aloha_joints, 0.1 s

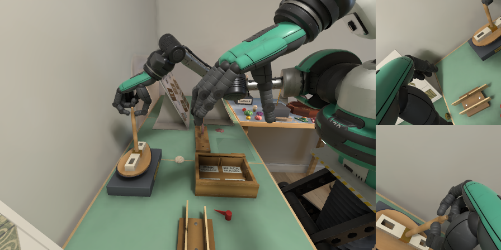R joints 87 16 -54 74 38 -87 42, 683 -59 210, 6 0 -100, 100 1 6, 5, tips 20 32 106, 18 61 108, 7 44 73, -10 41 65, -22 40 58. L joints 105 54 -59 126 78 -104 65, 439 150 303, 0 0 -100, -100 0 0, 96, tips 15 12 123, 21 -106 124, 4 -106 125, -13 -107 122, -28 -104 102. Torso joints 198. Camera 510 426 406, 2 -91 -41, -100 -3 3
[1.840, 0.948, -1.025, 2.204, 1.357, -1.815, 1.142, 1.00, 0.015, 0.012, 0.123, 0.021, -0.106, 0.124, 0.004, -0.106, 0.125, -0.013, -0.107, 0.122, -0.028, -0.104, 0.102, 1.521, 0.281, -0.936, 1.287, 0.657, -1.512, 0.724, 0.05, 0.020, 0.032, 0.106, 0.018, 0.061, 0.108, 0.007, 0.044, 0.073, -0.010, 0.041, 0.065, -0.022, 0.040, 0.058, 0.198]

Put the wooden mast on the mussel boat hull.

[1.840, 0.948, -1.025, 2.204, 1.357, -1.814, 1.142, 1.00, 0.015, 0.012, 0.123, 0.021, -0.106, 0.124, 0.004, -0.106, 0.125, -0.013, -0.107, 0.122, -0.028, -0.104, 0.102, 1.522, 0.281, -0.936, 1.287, 0.656, -1.512, 0.725, 0.05, 0.011, 0.032, 0.106, 0.025, 0.060, 0.108, 0.006, 0.044, 0.073, -0.010, 0.041, 0.064, -0.022, 0.040, 0.057, 0.198]
